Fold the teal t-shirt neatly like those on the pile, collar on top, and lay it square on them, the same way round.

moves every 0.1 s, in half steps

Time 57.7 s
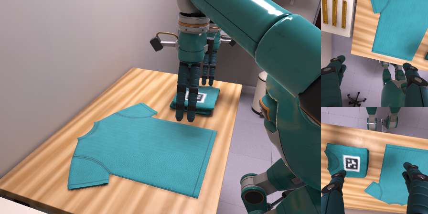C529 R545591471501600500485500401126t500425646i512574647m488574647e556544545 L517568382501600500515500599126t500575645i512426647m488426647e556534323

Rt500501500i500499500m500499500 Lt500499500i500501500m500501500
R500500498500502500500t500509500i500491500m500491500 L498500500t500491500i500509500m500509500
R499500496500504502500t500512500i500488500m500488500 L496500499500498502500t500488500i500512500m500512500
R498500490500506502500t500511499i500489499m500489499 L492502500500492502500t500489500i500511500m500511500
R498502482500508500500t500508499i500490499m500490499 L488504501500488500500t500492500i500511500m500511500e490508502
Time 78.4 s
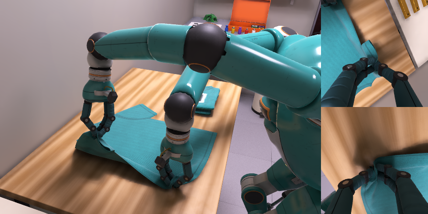C529 R515638386500600500417500556004t500490646i512510647m488511647e547566453 L459610406492596475420479444000t500506647i512495647m488494647e523539379

R495504503t500501499i500495500m500495500
Rt500501499i500494500m500495500
Ri500493500m500494500
Ri500493499m500494499
Ri500498499m500493499
Ri500496499m500497499
Rt500509496i500493497m500494497
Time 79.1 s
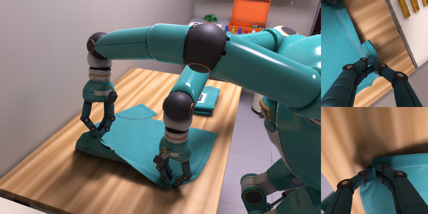C529 R514637386500600500417500556002t500487647i512506647m488507647e547566453 L459610406492596475420479444000t500506647i512495647m488494647e523539379

Rt500514494i500489495m500491495
Rt500517492i500487494m500488494
Rm500488495
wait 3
R502502501
R502500501496498501500
R500494502492498502500
R500488502491500504500e486476526
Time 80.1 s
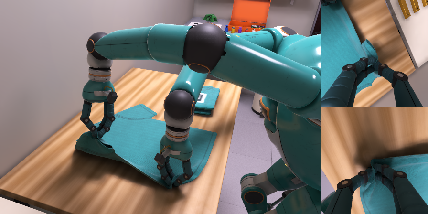C529 R515637387499600496417501556001t500487646i512506647m488506647e546565456 L459610406492596475420479444000t500506647i512495647m488494647e523539379

R503480503489502505500e484470535
R505476505485500506500e480466546
R506474507483500506500 L500498502
R509476510481500507500 L502498508
R511476514481500505500 L506496517496500501500
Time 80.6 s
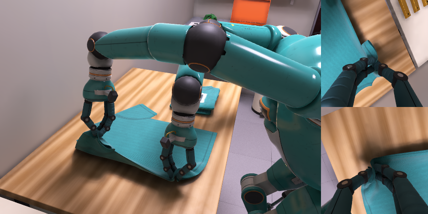C529 R516630388493598481417504556001t500487646i512506647m488506647e541556468 L459609407492596475420478444000t500506647i512495647m488494647e523539379

R510476516481500505500 L508494527495500503500
R511480520481498507500 L513494536493500504500
R512482524479498507500 L514494540492500502500
R510486526479500505500 L516498543492500502500
R509490529481500505500e496482561 L517500545492500502500
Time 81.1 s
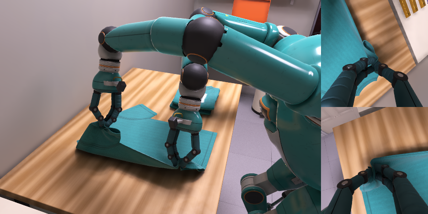C529 R519625394487592463417510554001t500487646i512506647m488506647e538550486 L463608418489594468421472446000t500506647i512495647m488494647e524538387

R511494530481500507500 L517504547491500504500
R511496530481500507500 L516506550491500504500
R511500530481500507500 L518512551490500502500
R509502529481500507500 L518518551490500502500
R511506528481500507500 L518522549491500504500
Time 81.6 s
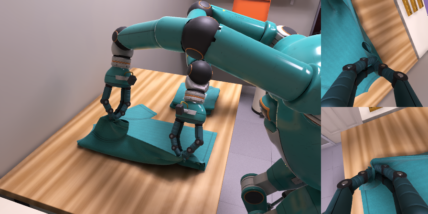C529 R521624401481583447416514552001t500487646i512505647m488506647e538547501 L467611431486590460422465449000t500506647i512495647m488494647e525540400

R510510526481500507500 L515526548489500505500
R510514524481500507500 L515530544488500503500
R507516523481500507500 L514534542490500502500
R507516519483498506500 L513536536491500504500
R506516515485498506500 L511536528491500504500
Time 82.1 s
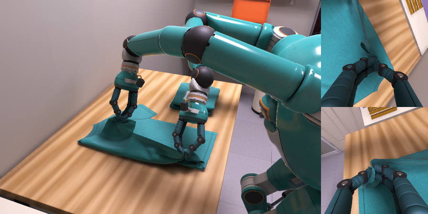C529 R523628407477571434414518549001t500487646i512505647m488506647e537557516 L471620442483585451423457453000t500506647i512495647m488494647e527548414

R505514511487500505500 L507532523493500504500
R502512508488502503500e504560532 L504528516494500501500
R501510506492500502500e504552526 L502520510494500501500
R499506504495500503500e504534516 L501512506
Re502516508
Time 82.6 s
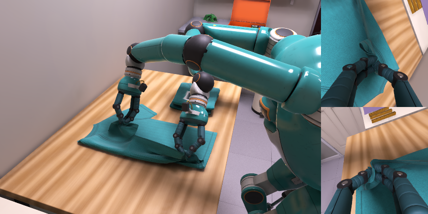C529 R524630409475565428414519548001t500487646i512505647m488506647e538570523 L472625445482583447424454454000t500506647i512495647m488494647e529555421

hold
L500500500
hold
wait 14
R499500496501500498500e499504496 L499494496
R498500492503502497500e497508488 L497488488502500500500
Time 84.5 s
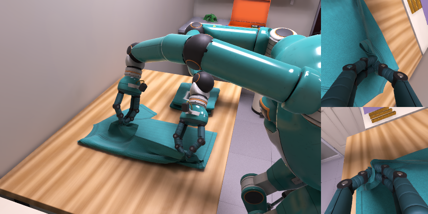C529 R524630408475566429415520548001t500487646i512505647m488506647e538571523 L472624445482583447424454454000t500506647i512495647m488494647e528555421

R497498486505502495500e494500485 L493480479506500499500
R496496482506504492500e492496475 L492476473508500498500
R494494477508506490500e490486467 L488470468507500496500
R494494475508508490500e490480459 L487466464507500496500
R496496474509508487500 L486468460507500496500
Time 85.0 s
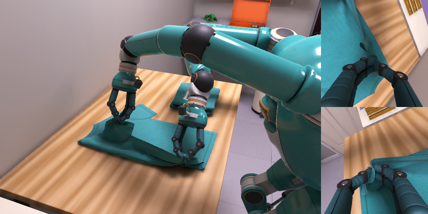C529 R523629403477572435419523554001t500487646i512505647m488506647e536569516 L469617436484587453423459452000t500506647i512495647m488494647e526547411

R496496476509508487500 L486472460510500498500
R495498479509510487500 L486478460510500498500
R494498477509510487500 L484480459507500496500
R496498476511510487500 L484482459507500496500
R495498479511512487500 L486484458509500496500
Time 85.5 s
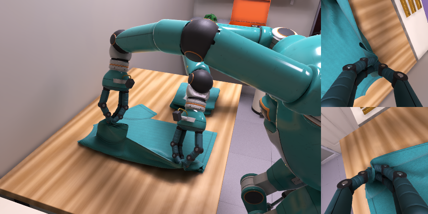C529 R522629397481581444427527563001t500487646i512505647m488506647e535564504 L465611425487591460421466449000t500506647i512495647m488494647e524541399

R495500479509514487500 L485486456510500498500
R495500479509514487500 L485488456508500498500e500484459
R497502478509514487500 L485490456508500498500
R495502481509514487500 L484492457507500496500
R496504482510514489500 L484496459507500496500
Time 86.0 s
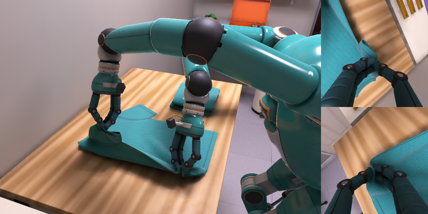C529 R521629391484588455440528575001t500488646i512505647m488507647e535563493 L461609414489594467421472446000t500506647i512495647m488494647e524538387

R496504484510514489500 L487496464508500498500
R498502490506510492500 L491496471
R499502494505506495500 L494498483502500500500
L496500493
hold
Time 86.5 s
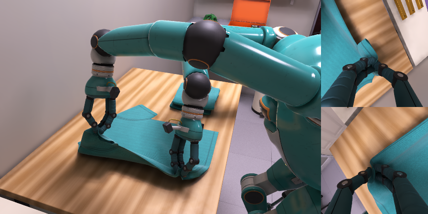C529 R520630389486591460447527580001t500488646i512505647m488507647e535563487 L459608408490595471420475445000t500506647i512495647m488494647e524538381

hold
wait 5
R500500500498502500500 L500500502
R500500502496502501500 L501500504
R501500504492502502500 L504502507498500500500
R503500503488504501500 L505502511496500501500
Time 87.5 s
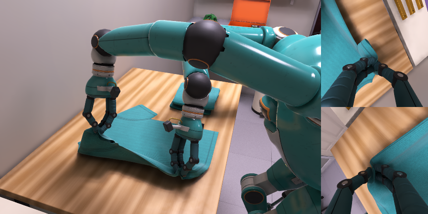C529 R520630390485589458447529580001t500488646i512505647m488507647e535563489 L459608409490595470420474445000t500506647i512495647m488494647e524538382

R503502505486506501500e498502525 L506504515494500501500
R504502507484508502500 L507506519495500503500
R504502509482510500500 L509508520493500504500
R504502509482512500500 L509508522492500502500
R504502509482512500500e498566544 L509510522494500501500
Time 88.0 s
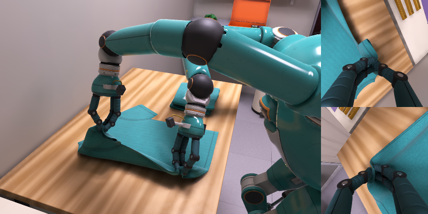C529 R521630392480582446454541579001t500488646i512505647m488507647e534566497 L461610414488593464421469447000t500506647i512495647m488494647e524538387

R504504509481512498500e503618549 L508512525494500501500
R503506512483514496500e514636540 L508516525492500502500
R503504512483514496500e525630527 L508518527492500502500
R505504511485516495500e531614517 L510520526495500503500
R502504510486516495500e533598509 L508520527495500503500
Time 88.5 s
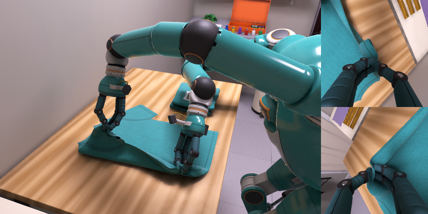C529 R522630394475573436466555576001t500488646i512505647m488506647e539598507 L464614421486590459422464449000t500506647i512495647m488494647e524541395

R504504509488516495500e537592499 L510524526494500501500
R504504509490516492500e539584493 L508524525494500501500
R504504509491518490500e542578486 L508522525494500501500
R506504509491518490500e546578479 L510524526494500501500
R500502500500500500500 L500498498500500500500
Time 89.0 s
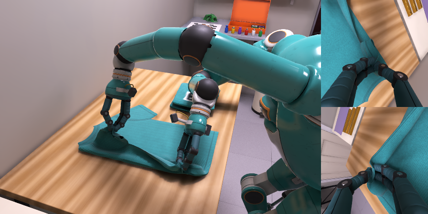C529 R523631396471569434478562575001t500488646i512505647m488506647e546615506 L466620428484587454422460451000t500506647i512495647m488494647e524545403

hold
R500500500
hold
hold
hold
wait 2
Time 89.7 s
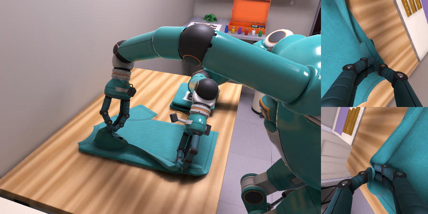C529 R522631396471569434478563575001t500488646i512505647m488506647e546615506 L466619426485588455422461451000t500506647i512495647m488494647e524544401

R498500500502494500500e501502498
R498500499504486499500e501502496
R500502498504480499500e503504493
R498500499506476499500
R498502499505474497500
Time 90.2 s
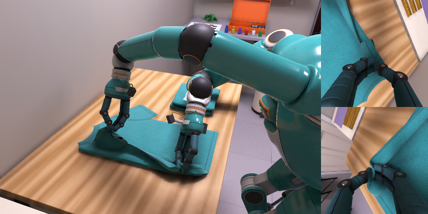C529 R522631396481572433468560573001t500488646i512505647m488506647e546615505 L466619426485588454422461451000t500506647i512495647m488494647e524544401

R496500499504476499500
R498502499502480500500
R498500499502484500500
R500500498501490498500
R500500500
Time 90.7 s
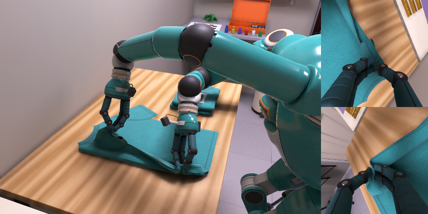C529 R522631395493574433457559568001t500488646i512505647m488506647e544611504 L466619426485588454422461451000t500506646i512495647m488494647e524544401

R500500500500500500500
hold
hold
hold
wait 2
Re487472513
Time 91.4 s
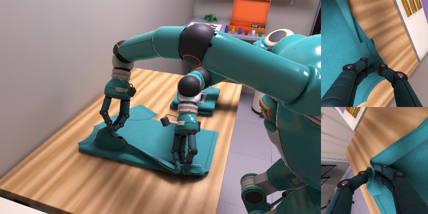C529 R522631395494573432457559568001t500488646i512505647m488506647e544611504 L466619426485588455422461451000t500506646i512495647m488494647e524544401

Re475442523
R500498500e473428525
R500498500e476426520
R500498500e479424515
R500498500e482424510
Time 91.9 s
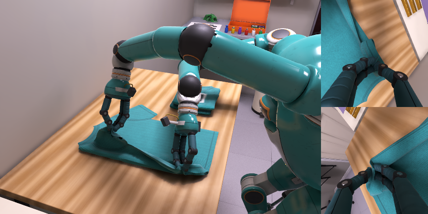C529 R522631395493574433456558568001t500488646i512505647m488506647e538593510 L466619426485588454422461451000t500506646i512495647m488494647e524544401

Re485424506
Re490442502
hold
hold
hold
hold
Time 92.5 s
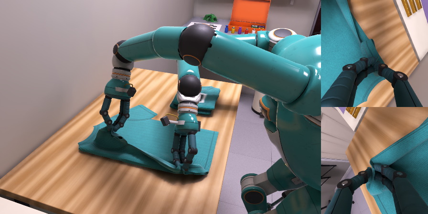C529 R522631395493574433456558568001t500488646i512505647m488506647e536582510 L466619426485588454422461451000t500506646i512495647m488494647e524544401

R500500502498500500500 L500502502
R501502504 L501506506498500500500
R502504508496500499500 L503512514496500501500
R502504510494500499500 L504514518495500503500
R503504512494500499500 L507516519495500503500
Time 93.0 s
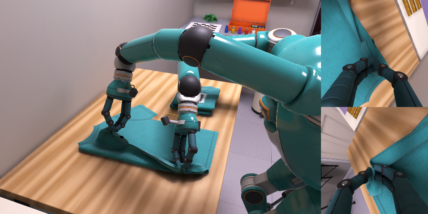C529 R522632397493571430457561566001t500488646i512505647m488506647e536584513 L466621429483586452423458452000t500506646i512495647m488494647e524546404

R505504513494498501500 L507518521495500503500
R505506513494500501500 L507518521495500503500
R505506513494500499500 L507518523494500501500
R505504513494500499500 L507518523494500501500
R503504514494500501500 L507518521494500501500
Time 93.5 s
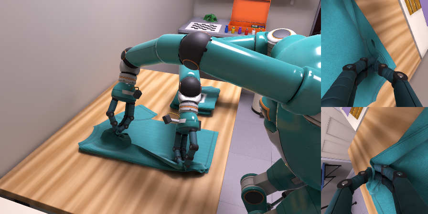C529 R523633401493567426456564563001t500488646i512505647m488506647e538587518 L468626435482583447424454454000t500506646i512495647m488494647e525551412

R503504514494500501500 L507518521495500503500
R505504513494500501500 L509518522495500503500
R503502514494502501500e507502519 L507516523494500501500
R505502511494502499500 L507518521496500501500
R503502512494500501500 L507518521496500501500
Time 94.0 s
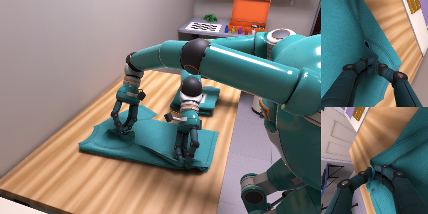C529 R524634404492563423456568559001t500488646i512505647m488506647e540589524 L470631441481580444424451457000t500506646i512495647m488494647e527558419

R503502512494500501500 L507514519
R504502507 L505510513498500500500
R503502505 L502508508498500500500
L501504504
hold
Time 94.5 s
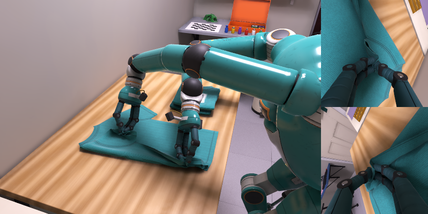C529 R525634406491561421456568558001t500488646i512505647m488506647e542590527 L471633443480579442425450457000t500506646i512495647m488494647e529562423

hold
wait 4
L500496498
R498498499500500502500 L499492494
R497494497503498503500 L496486491502500500500
R497492495507498503500 L495480487506500499500
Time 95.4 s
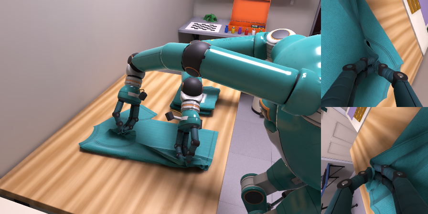C529 R525633405491562422455567558001t500488646i512505647m488506647e541590526 L471631442480579443425450457000t500506646i512495647m488494647e528560422

R496492493509498504500 L493474481506500499500
R496492493512498505500 L493470477508500498500
R496490491514496507500 L490468476507500496500
R495490487514496507500 L489466472507500496500
R494492485516496506500 L488466468509500496500
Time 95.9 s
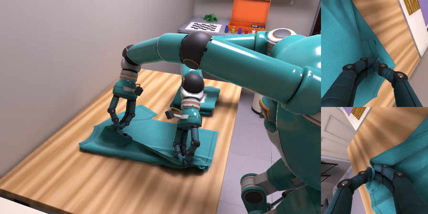C529 R524631403490569429450558564001t500488646i512505647m488506647e538584520 L469623436482583448423455454000t500506646i512495647m488494647e526551413

R494494485518494506500 L488466466510500498500
R494494483520492506500 L488468466510500498500
R492496483520492506500 L488472466509500496500
R491496481522492507500 L485470462511500495500
R491498480524490507500 L484470459511500495500
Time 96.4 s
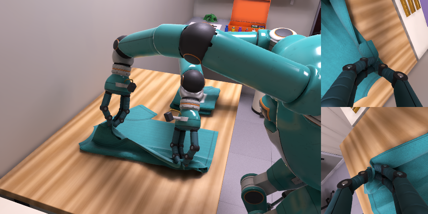C529 R522630399490581442442542570001t500488646i512505647m488506647e535575508 L465615427485589456422462450000t500506646i512495647m488494647e524543400

R490498476526488506500e494462433 L486472458511500495500
R488500476528488504500e497462429 L484474459512500497500
R488498476528488504500 L484478461512500497500
R491500478525488502500 L485486462511500495500
R491498478525488502500 L485490464511500495500
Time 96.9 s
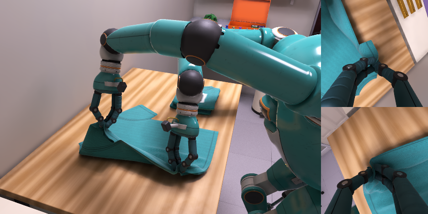C529 R519631393492592463432522570000t500488646i512505647m488506647e535567490 L461609416488593466421471447000t500506646i512495647m488494647e524539388

R491502480525486500500 L485498464510500498500
R491504480525486500500 L486502466510500498500
R489506480525486500500 L486504468511500495500
R489508480524486498500 L489504470511500495500
R491512481522488497500 L489504472510500498500
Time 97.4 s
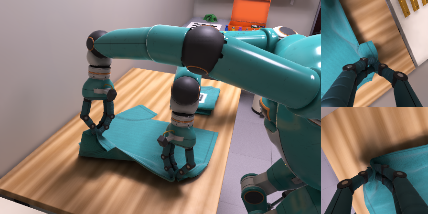C529 R516632388496599484423507564000t500488646i512505647m488506647e539566470 L458609407492597476420479444000t500506646i512495647m488494647e523540379

R494512485518488498500 L491504478508500498500
R495514489516490498500 L491504481508500498500
R494514493512492497500 L495504487
R497514495508494498500 L498504490504500499500
R497512497506496499500 L499504494
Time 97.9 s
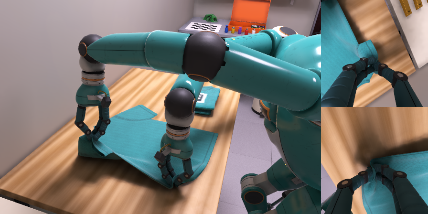C529 R515636386499600497418501557000t500488646i512505647m488506647e545569457 L456610403493598482420484443000t500506646i512495647m488494647e523542374

R499512496506496499500 L497502497
R500510498
hold
R500506500
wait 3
R501504498t500515494m500490495
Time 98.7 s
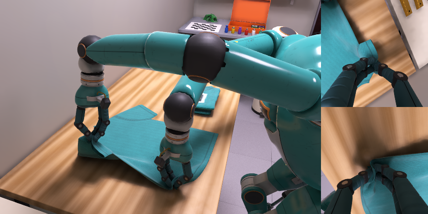C529 R515637386500600500417500556000t500488646i512505647m488506647e547571453 L456611402493598482420484443000t500506646i512495647m488494647e523542374

R503504495t500505497i500498498m500499498
R505506495t500487500i500517500m500517500
R507504494t500475500i500528500m500526500
R507504494t500473500i500526500m500527500
R505502495t500478499i500527499m500526499
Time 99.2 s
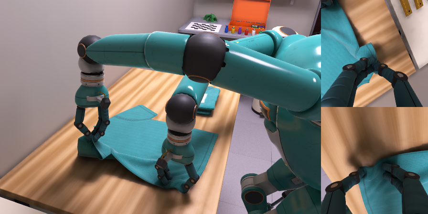C529 R517637384500600500417500556047t500465646i512529647m488530646e548571453 L456611402493598482420484443000t500506646i512495647m488494647e523542374

R505504497t500485498i500521498m500520498
R505502497i500516498m500515499
R503502497t500497500i500505500m500504500
R505500495t500509501i500491501m500491501
R505500495t500516500i500484500m500485500
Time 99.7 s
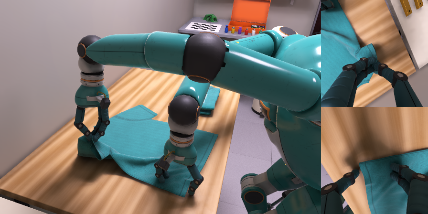C529 R518638383500600500417500556064t500459645i512540646m488541646e548571452 L456611402493598482419484443000t500506646i512495647m488494647e523542374

R505502495t500503501i500497501m500497501
R505502495t500502500i500498500m500498500
R505502495t500506499i500495500m500495500
R505502497t500509499i500493500m500492500
R507502496t500505500i500495500m500495500
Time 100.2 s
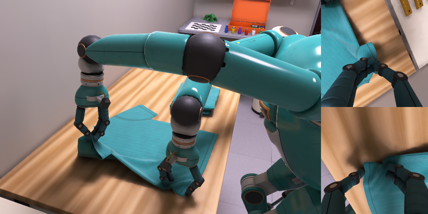C529 R519638382500600500417500556045t500470644i512532646m488532646e548571451 L456611402493598482419484443000t500506646i512495647m488494647e523542374

R507502494t500502500i500497500m500497500
R505502495i500497500m500497500
R505502495i500498500m500498500
R507502494
R507502494t500499501
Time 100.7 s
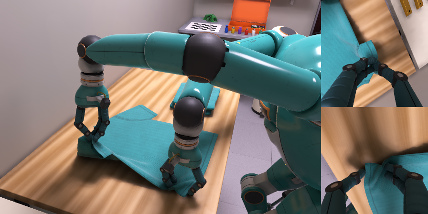C529 R521638381500600500417500556042t500471645i512530646m488530646e549571451 L456611402493598482419484443000t500506646i512495647m488494647e523542374

R505502497
R503502497i500500501m500500501
hold
hold
Ri500499500m500499500
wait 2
R502500500500498498500
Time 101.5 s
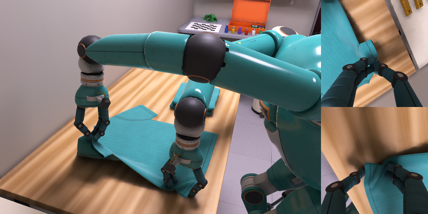C529 R521637381500600500417500556044t500470645i512531647m488531646e549571450 L456611402493598482419484443000t500506646i512495647m488494647e523542374

R502496500500494498500
R500490500500490500500
R500484502500488500500
R500480502500484500500 L500500500
R502480501500482500500t500496500i500503500m500503500
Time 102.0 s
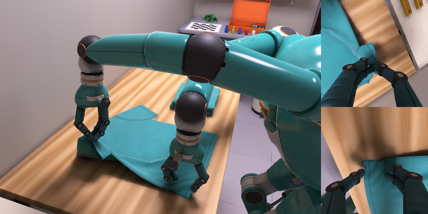C529 R521634381500600500411500546043t500470645i512530647m488530646e549569451 L456611402493598482419484443000t500506646i512495647m488494647e523542374

R502486500500488500500t500492500i500507500m500507500
hold
hold
hold
hold
hold
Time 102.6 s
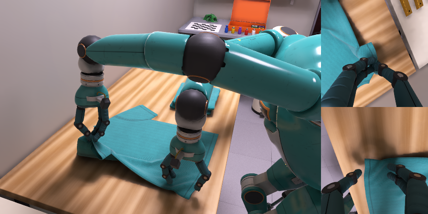C529 R522633381500600500410500543057t500462645i512537647m488537646e549568451 L456611402493598482419484443000t500506646i512495647m488494647e523542374

R500494500500490500500t500504500i500496500m500496500
R500486502500480500500t500512500i500488500m500488500e499486502
R500486502500474500500t500504500i500497500m500497500 Le501496504
R500492502500472500500t500502500i500498500m500498500
R500492500500470500500t500501500i500499500m500499500
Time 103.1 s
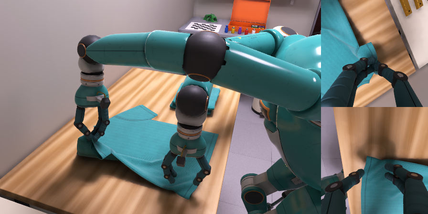C529 R522630381500600500403500523046t500468646i512531647m488531647e548566451 L456610402493598482419484443000t500506646i512495647m488494647e523541374

R500494500500468500500t500507499i500494499m500494499
R500496502500464500500t500503500i500497500m500497500
R500496502500462500500t500502500
R500496502500462500500t500506498i500495499m500495499
R500496500500460500500t500502500i500499500m500499500
